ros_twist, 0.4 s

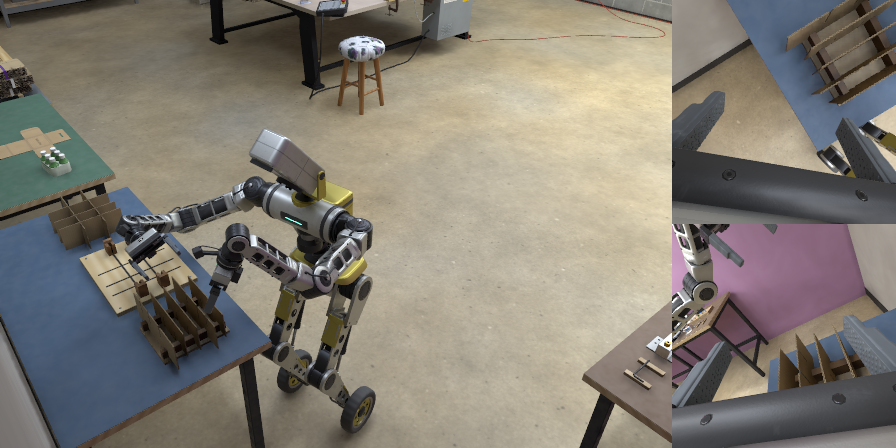R 518 -194 254, 16 97 -17, 93 -21 -31, 110. L 561 98 313, 26 -31 -92, -85 -52 -6, 110. Base. Camera 1330 1105 1422, -65 -49 -58, -60 80 -1

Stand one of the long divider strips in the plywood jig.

right_twist: {linear: {x: 0.084, y: 0.101, z: -0.052}, angular: {x: -0.32, y: -0.06, z: 0.14}}
right_gripper: {position: 0.110}
left_twist: {linear: {x: 0.000, y: 0.000, z: 0.000}, angular: {x: 0.00, y: 0.00, z: 0.00}}
left_gripper: {position: 0.110}
cmd_vel: {linear: {x: 0.000, y: 0.000}, angular: {z: 0.000}}
